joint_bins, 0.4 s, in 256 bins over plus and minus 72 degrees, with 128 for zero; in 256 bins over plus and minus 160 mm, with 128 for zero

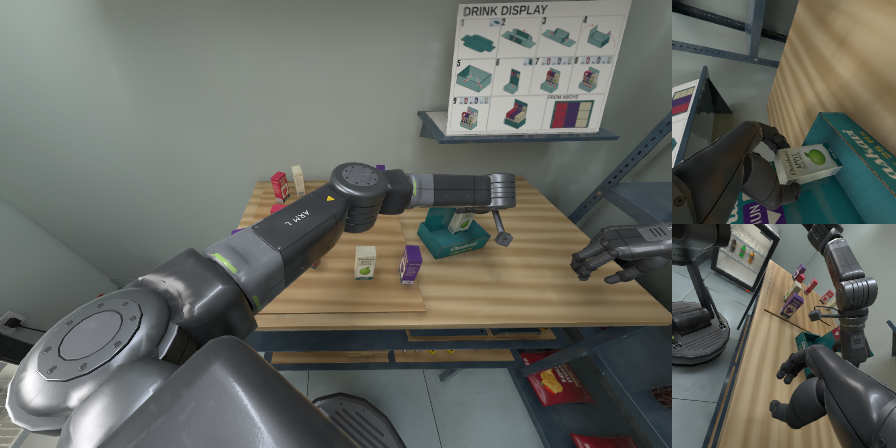R joints 85 24 -62 30 102 -103 -95, 587 -249 133, 0 -1 -100, -26 97 -1, 31, tips 15 24 124, 24 70 126, 7 70 126, -10 40 66, -22 39 60. L joints 87 -1 -97 46 46 -52 12, 717 11 97, 40 49 -77, -76 65 2, 47, tips 15 -15 124, 24 -76 125, 6 -76 125, -10 -43 56, -22 -42 51. Torso joints 309. Base. Head 35 43. Camera 77 45 543, 58 41 -70, 57 -82 -2

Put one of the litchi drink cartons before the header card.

128 128 128 129 128 128 129 82 128 128 128 128 128 128 128 128 128 128 128 128 128 128 128 136 136 129 149 130 118 133 179 128 137 128 128 118 128 128 119 128 128 129 131 128 128 130 127 128 128 128 128 128
